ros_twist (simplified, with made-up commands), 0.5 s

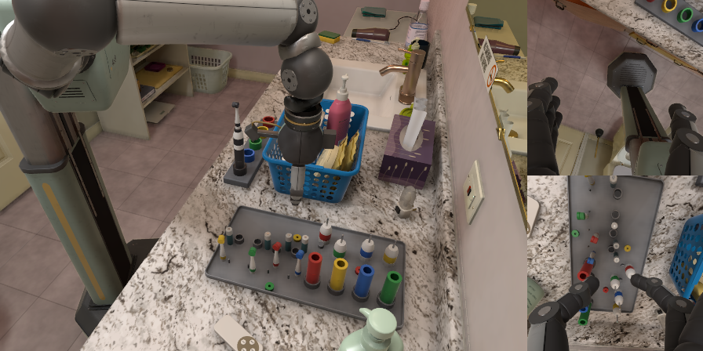R 527 -394 201, -1 3 -100, 17 99 3, 37, tips 0 -28 145, 23 103 129, 0 26 146, -23 103 129. L 302 205 345, 0 0 -100, 0 -100 0, 126, tips 0 76 145, 23 -74 147, 0 -74 147, -23 -74 147. Base. Camera 432 -914 670, 5 76 -64, 100 -6 0

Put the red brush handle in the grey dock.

right_twist: {linear: {x: 0.031, y: -0.088, z: -0.070}, angular: {x: 0.01, y: 0.00, z: -0.06}}
right_gripper: {position: 0.037}
right_thumb: {thumb_x: 0.000, thumb_y: 0.000, thumb_z: 0.000}
right_index: {index_x: 0.000, index_y: 0.000, index_z: 0.000}
right_middle: {middle_x: 0.000, middle_y: 0.000, middle_z: 0.000}
right_ring: {ring_x: 0.000, ring_y: 0.000, ring_z: 0.000}
left_twist: {linear: {x: 0.000, y: -0.001, z: 0.000}, angular: {x: 0.00, y: 0.00, z: 0.00}}
left_gripper: {position: 0.126}
left_thumb: {thumb_x: 0.000, thumb_y: 0.000, thumb_z: 0.000}
left_index: {index_x: 0.000, index_y: 0.000, index_z: 0.000}
left_middle: {middle_x: 0.000, middle_y: 0.000, middle_z: 0.000}
left_ring: {ring_x: 0.000, ring_y: 0.000, ring_z: 0.000}
cmd_vel: {linear: {x: 0.000, y: 0.000}, angular: {z: 0.000}}
